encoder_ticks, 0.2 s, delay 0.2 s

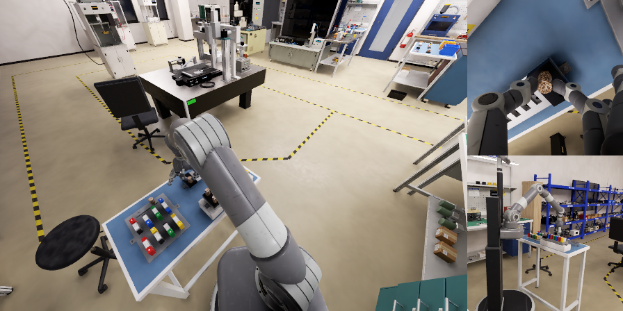R joints -39 43 -10 88 -6 58 -78, 585 322 79, 0 0 -100, 5 100 0, 18, tips 0 -22 176, 30 105 171, 0 19 177, -30 107 171. Torso joints 796. Base. Camera 21 146 810, 69 -10 -72, -14 -99 0
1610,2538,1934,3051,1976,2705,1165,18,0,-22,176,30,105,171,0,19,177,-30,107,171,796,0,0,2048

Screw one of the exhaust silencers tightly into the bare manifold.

1511,2556,1793,3055,2097,2723,1634,4,0,-4,168,30,98,175,0,-6,166,-30,103,173,797,0,0,2048
